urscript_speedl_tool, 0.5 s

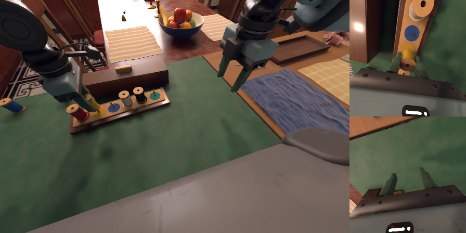R 159 232 279, -1 100 0, 37 0 -93, 60. L -268 286 234, 0 100 0, 38 0 -93, 33. Base. Camera 1139, 0 84 54, 100 0 0

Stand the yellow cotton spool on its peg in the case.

speedl(in_tool([0.000, 0.000, 0.000, 0.00, 0.00, 0.00]), a=5) # right
rq_move(116) # right
speedl(in_tool([0.000, -0.001, 0.023, 0.00, 0.00, 0.00]), a=5) # left
rq_move(253) # left
set_base([0.000, 0.000, 0.000])
